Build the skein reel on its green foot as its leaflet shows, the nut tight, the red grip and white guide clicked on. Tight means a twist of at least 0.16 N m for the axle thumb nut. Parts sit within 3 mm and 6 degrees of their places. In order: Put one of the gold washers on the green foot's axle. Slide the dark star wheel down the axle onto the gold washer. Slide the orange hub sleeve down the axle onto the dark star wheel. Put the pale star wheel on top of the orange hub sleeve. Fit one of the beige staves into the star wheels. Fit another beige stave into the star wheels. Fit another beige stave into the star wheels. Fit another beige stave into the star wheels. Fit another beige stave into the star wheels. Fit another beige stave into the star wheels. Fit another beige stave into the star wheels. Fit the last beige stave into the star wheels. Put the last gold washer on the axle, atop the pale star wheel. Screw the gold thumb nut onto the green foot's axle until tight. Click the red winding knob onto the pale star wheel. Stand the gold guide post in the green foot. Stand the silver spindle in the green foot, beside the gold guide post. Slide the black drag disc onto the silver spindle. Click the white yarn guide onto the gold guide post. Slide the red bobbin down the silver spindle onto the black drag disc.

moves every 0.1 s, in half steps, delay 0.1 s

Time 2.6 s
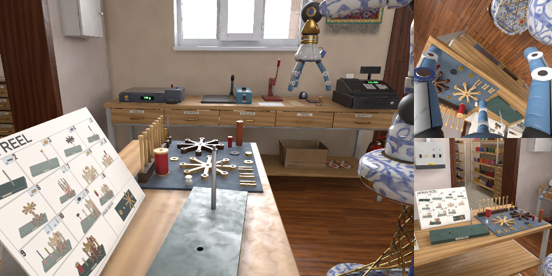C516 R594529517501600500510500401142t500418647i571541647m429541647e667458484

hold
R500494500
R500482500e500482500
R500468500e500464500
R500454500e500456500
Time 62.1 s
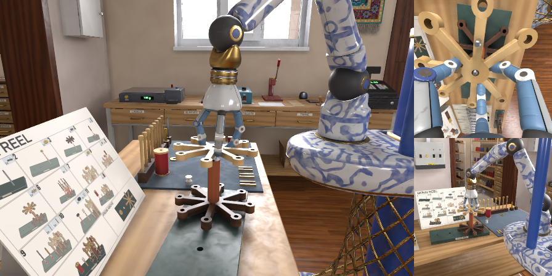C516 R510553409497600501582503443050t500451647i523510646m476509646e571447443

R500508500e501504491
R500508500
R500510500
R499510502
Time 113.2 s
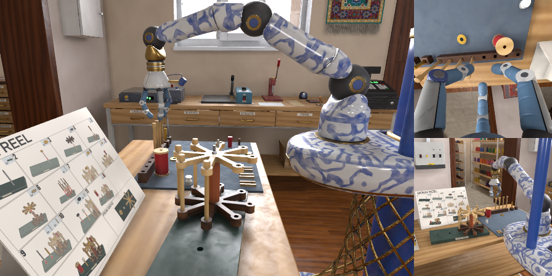C516 R459551496501600499435500424035t500474646i522513646m477513646e536475470

R474512545502510501500
R486506522
hold
R500498500
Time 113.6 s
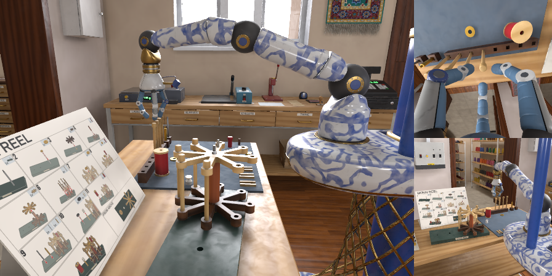C516 R454553504501600500431500428035t500474646i522513646m477513646e531487478

hold
R499502502t500502500i498499500m502499500
R500516500t500504500i496498500m504498500
R500530500
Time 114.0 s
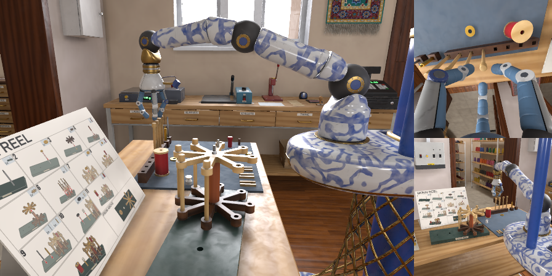C516 R454554504500600500431500428033t500475646i521512646m478512646e531487478

R500536500t500504500i496498500m504498500
R498534499t500504500i496498500m504498500
R500520500t500504500m504498500
R500506500t500504500i496498500m504498500
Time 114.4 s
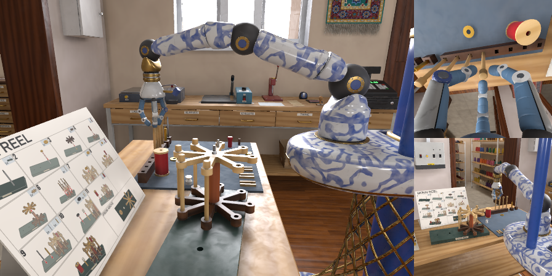C516 R454561504500600500431500428023t500480646i517510646m483510646e530488478

Rt500504500i496498500m504498500
Rt500504500i496498500m504498500
Rt500504500i496498500m504498500
Rt500504500i496497500m504497500
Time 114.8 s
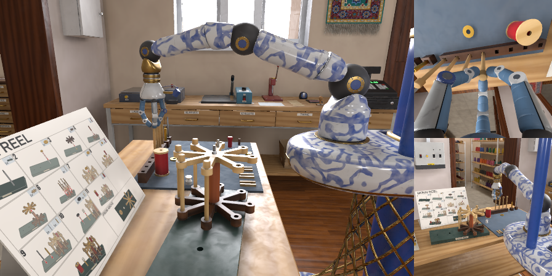C516 R454561504500600500431500428013t500485646i513508647m487508647e530489478

Rt500502499i497498498m504498498
Rt500505497i492495495m508495495
Rt500509495i488493492m512493492
hold
R500496500i489494494
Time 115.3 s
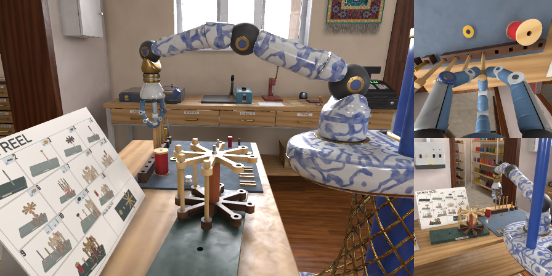C516 R454561504500600500431500428011t500486646i511506646m488507646e530489478

R500474500
R501450498
R505424492
R512410481500496500500
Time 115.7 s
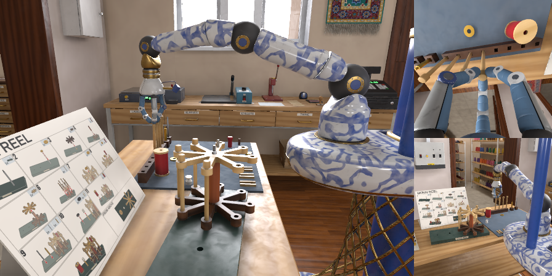C516 R454556504500600500431500428010t500486646i511506646m489506646e531487478

R527416456500490500500
R540430433500484500500e542418444
R547438421500480500500e550420439
R548440419500480500500
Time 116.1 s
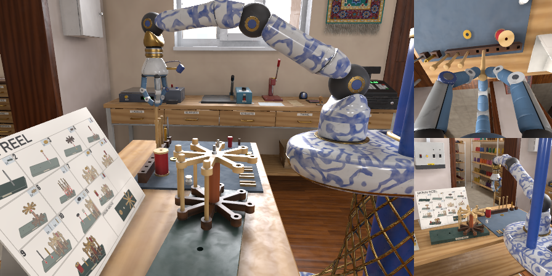C516 R458540497500600500435500424010t500486646i511506646m489506646e537474471

R550440420499480497500
R548442419499480497500
R548444419501482498500
R549444417501480498500
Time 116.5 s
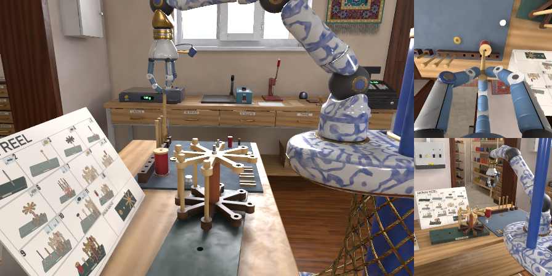C516 R470526477499600500449500414010t500486646i511506646m489506646e550459461

R551450414499480497500
R550456411499480497500
R552462410499478497500
R555468407498478499500
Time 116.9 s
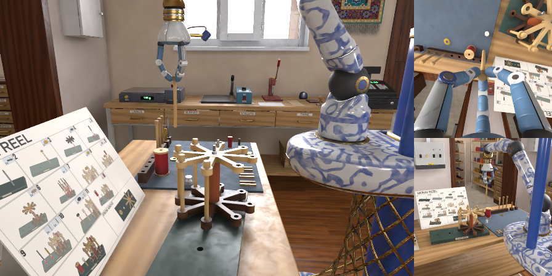C516 R480515459499600500462500408010t500486646i511506646m489506646e562450455

R556478406498478499500
R556484406500478500500
R555492404501476498500
R555496404499476497500
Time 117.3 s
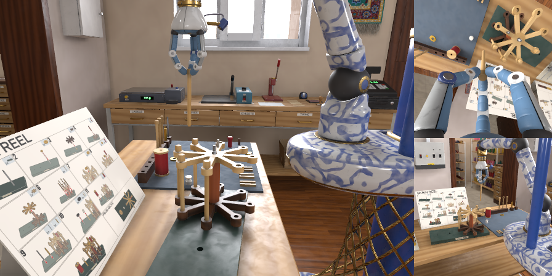C516 R491510441499600500476500403010t500486646i511506646m489506646e573444451

R555500404498478499500
R556504406498478499500e527494479
R558506407499476497500
R556510406498476499500
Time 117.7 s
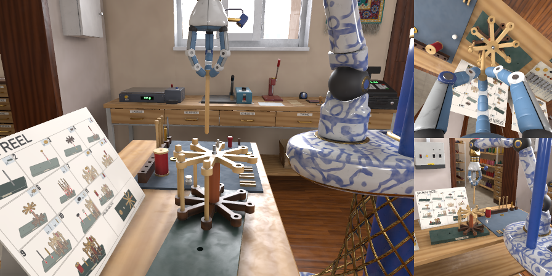C516 R503510420499600500493500400010t500486646i511506646m489506646e580442448

R553520408498478499500
R550528416500480500500
R537532436500486500500i489495494m510493494
R524530461498490499500
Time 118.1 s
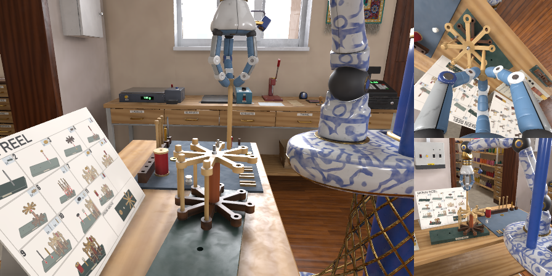C516 R516514398500600501512501401010t500486646i511506646m489506646e582443443

R511520483
hold
R501500498
hold
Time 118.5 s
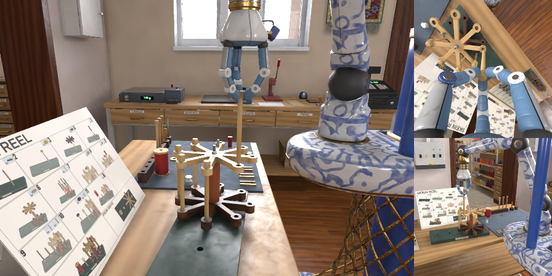C516 R519518392500600500516500401010t500486646i511507646m488506646e582443441

hold
R500502504
R500504507
R500506507
R500508504
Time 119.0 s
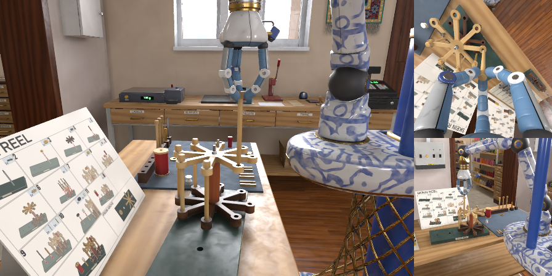C516 R519519393500600500516500401010t500486646i511507646m488506646e583443442

R499508502
R499508502
R500508500
R500508500
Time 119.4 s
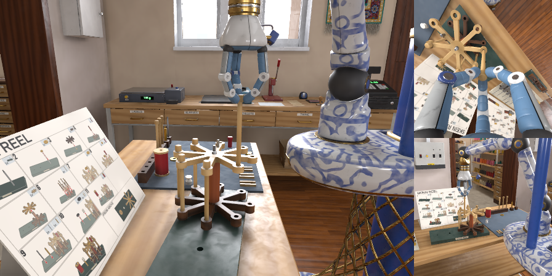C516 R519521393500600500516500401010t500486646i511507646m488506646e582443442

R500508500
R502508501
R502506501
hold
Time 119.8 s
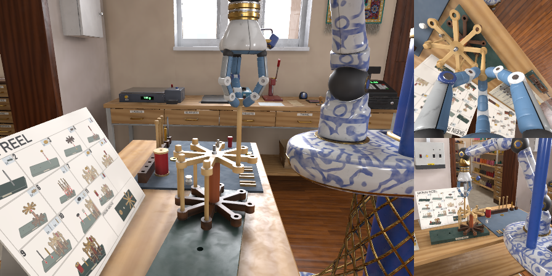C516 R519522393500600500516500401010t500486646i511507646m488506646e582443441

hold
R498516499502500501500
R499538497t500509495i490494494m510494494
R500558496502500501500
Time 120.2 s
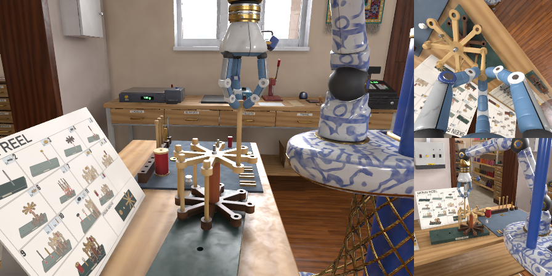C516 R519524393500600500516500401010t500486646i511507646m488506646e582444441

R499572497502500501500
R499578497
R499574497502500501500
R500560500e489514476
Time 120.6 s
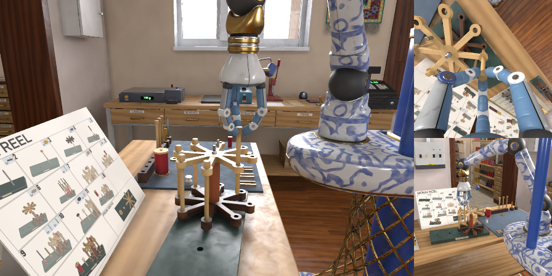C516 R519539393500600502516502401010t500487645i511507646m488506646e579446437

R500544500500500500500
R502524501
hold
hold
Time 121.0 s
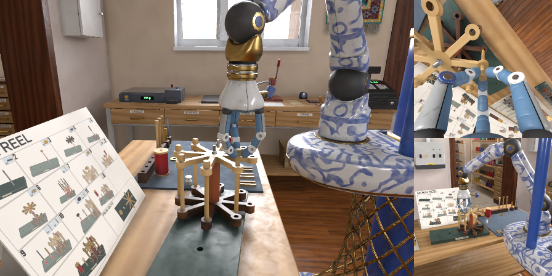C516 R519549393500600503516503401010t500487645i511507646m488506646e577448434

hold
hold
R500502500497500501500
R500506500496500500500
R501510503
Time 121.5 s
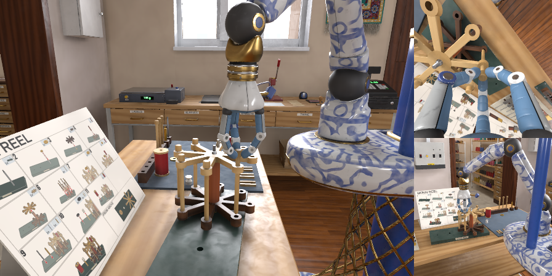C516 R519549393499600502516502401010t500487645i511507646m488506646e577448434

R502510501498500499500
R500510500
R500510500
R500510500
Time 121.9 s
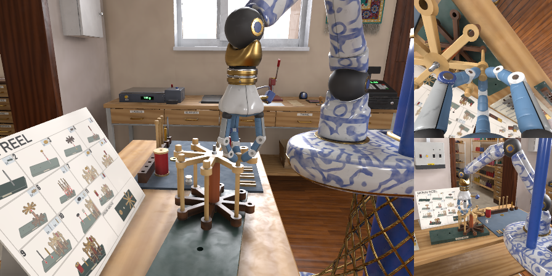C516 R519551393500600500516500401010t500487645i511507646m488506646e576449434

R500508500
hold
hold
hold
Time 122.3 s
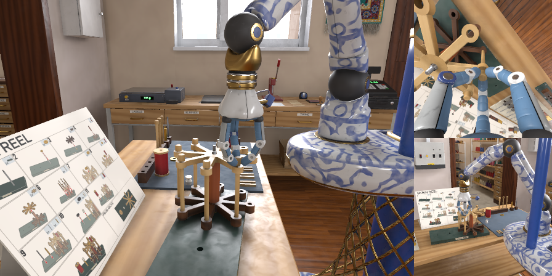C516 R519553393500600500516500401010t500487645i511507646m488506646e575449434

Rt500504498i495497497m506497497
Rt500501500i499500500m501500500
R500500500500502500500t500499500i501500500m499500500
Rt500498500i501501500m499501500
Rt500498499i502501499m498501499
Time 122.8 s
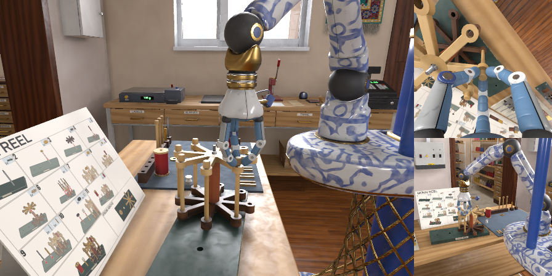C516 R519553393500600500515500401014t500485646i513507646m487507647e575449434

R499496502t500497500i502501500m498501500
R497478508t500491500i508505500m492504500
R491460518500502500500t500492501i508505501m492505501
R475460548500510500500t500494501
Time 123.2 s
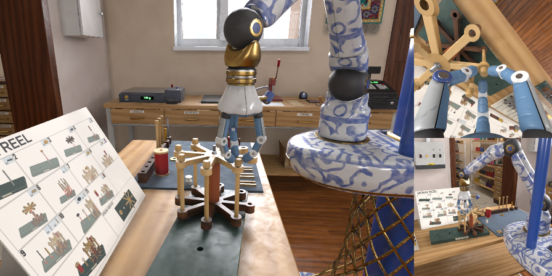C516 R518550394500600500515500401025t500478646i517510646m482510646e576448435

R458470580500518500500i504502500m497502500
R451482594500522500500i502501500
R447488597500522500500t500499500
R447492597501522498500
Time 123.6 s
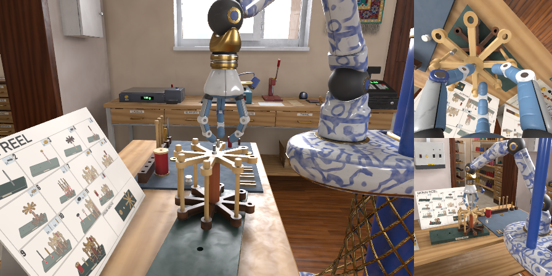C516 R510544410500600499502499400035t500475647i522513646m478513646e576446441

R449494598503524499500
R449494598502524501500
R449494598502522501500e476508516
R449496598500522500500e473510514
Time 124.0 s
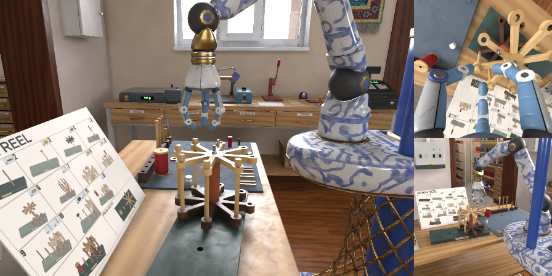C516 R498543432500600500484500401035t500474647i522513646m478513646e571446447

R449498598500522500500
R449498598502522501500
R449500598502524501500
R448504595501524503500
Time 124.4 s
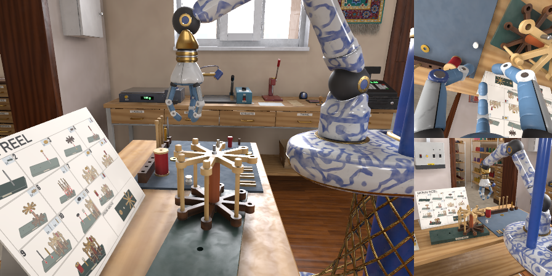C516 R487543453501600500468500405035t500474647i522513646m478513646e564449451

R450510596502522501500
R449514598502522501500
R450516596499522502500
R450516596499522502500
